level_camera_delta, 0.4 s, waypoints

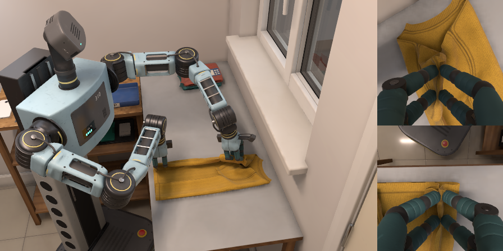R -147 1083 1051, -1 100 9, -14 -9 99, 0, tips 18 -6 131, 19 9 132, -19 8 133, -19 -8 132. L 148 1034 1032, 24 96 11, -26 17 -95, 0, tips 20 6 131, 19 -9 132, -19 -12 132, -19 5 132. Base. Camera 1119, -2 65 76, 100 3 0

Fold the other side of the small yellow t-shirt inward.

R501508494503500500500t500526483i500461472m500460469r500538471 L503531481501511517500t499475483i500538471m500538473r500463470 B500500500
